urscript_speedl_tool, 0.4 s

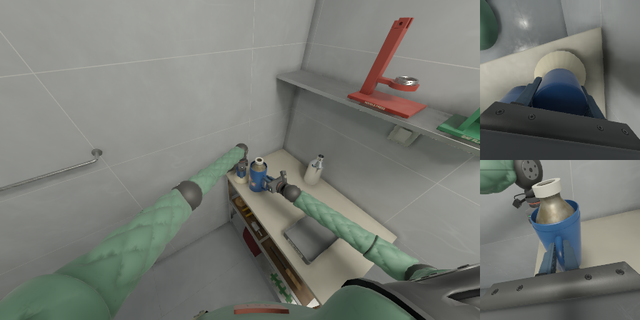R 158 746 639, -50 35 79, 85 0 53, 15. L 7 849 779, 0 100 0, -5 0 100, 69. Base. Camera 915, 0 68 73, 100 0 0

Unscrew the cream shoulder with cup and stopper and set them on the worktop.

speedl(in_tool([0.000, 0.000, 0.000, 0.00, 0.00, 0.00]), a=5) # right
rq_move(255) # right
speedl(in_tool([0.002, 0.001, 0.003, 0.01, 0.00, 0.00]), a=5) # left
rq_move(61) # left
set_base([0.000, 0.000, 0.000])
